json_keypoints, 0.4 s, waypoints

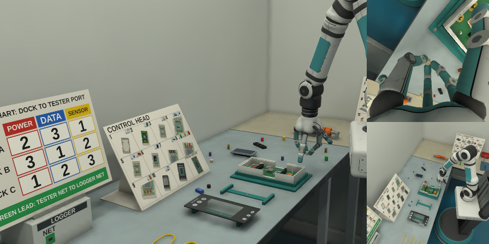R 307 -284 86, 2 -12 -99, 89 -45 7, 10, tips 0 -13 147, 106 -35 135, 8 10 147, -8 10 147, -109 -36 133. Base. Camera 214 1349 616, 34 -91 -25, -94 -34 -3
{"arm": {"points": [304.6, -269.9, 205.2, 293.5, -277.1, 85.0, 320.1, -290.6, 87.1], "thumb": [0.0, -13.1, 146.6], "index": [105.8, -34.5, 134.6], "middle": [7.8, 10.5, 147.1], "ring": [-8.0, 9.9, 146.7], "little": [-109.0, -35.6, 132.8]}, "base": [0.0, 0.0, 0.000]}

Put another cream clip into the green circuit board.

{"arm": {"points": [347.1, -185.0, 196.2, 340.4, -202.3, 77.2, 360.4, -202.8, 77.9], "thumb": [0.0, -10.0, 145.6], "index": [106.5, -34.7, 134.1], "middle": [6.3, 8.9, 146.1], "ring": [-5.9, 8.5, 146.2], "little": [-109.5, -35.6, 132.5]}}
